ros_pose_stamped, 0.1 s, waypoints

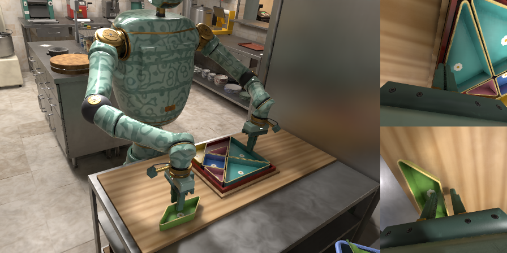R 546 -284 45, 0 -1 -100, -97 22 0, 30. L 491 172 54, -2 -11 -99, -14 -98 12, 3. Base. Camera 1041 -746 681, -63 62 -47, 67 74 8
right_pose: {position: {x: 0.5464, y: -0.2840, z: 0.0452}, orientation: {x: 0.623, y: -0.783, z: 0.003, w: 0.003}}
right_gripper: {position: 0.0299}
left_pose: {position: {x: 0.4909, y: 0.1724, z: 0.0541}, orientation: {x: 0.996, y: -0.068, z: -0.005, w: 0.058}}
left_gripper: {position: 0.0031}
base: {forward: 0.0000, left: 0.0000, turn_left: 0.000}

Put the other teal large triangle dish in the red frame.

right_pose: {position: {x: 0.5463, y: -0.2843, z: 0.0461}, orientation: {x: 0.624, y: -0.781, z: -0.001, w: 0.004}}
right_gripper: {position: 0.0000}
left_pose: {position: {x: 0.4913, y: 0.1713, z: 0.0536}, orientation: {x: 0.996, y: -0.064, z: -0.001, w: 0.056}}
left_gripper: {position: 0.0161}
base: {forward: 0.0003, left: -0.0004, turn_left: 0.000}
